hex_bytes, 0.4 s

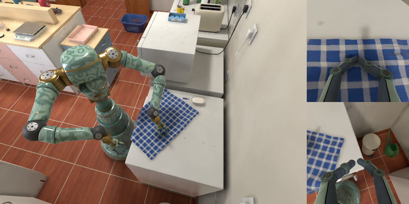R -179 795 228, 56 77 -31, -49 0 -87, 2, tips 0 -9 94, 0 4 98. L 45 914 365, 42 74 -53, -78 0 -62, 0, tips 0 5 93, 0 -3 97. Camera 1784, -3 83 56, 100 3 0

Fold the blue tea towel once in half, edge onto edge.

800800800800800800F078007D17FF8007D57E37CB820839800800800F3980081180980080E807
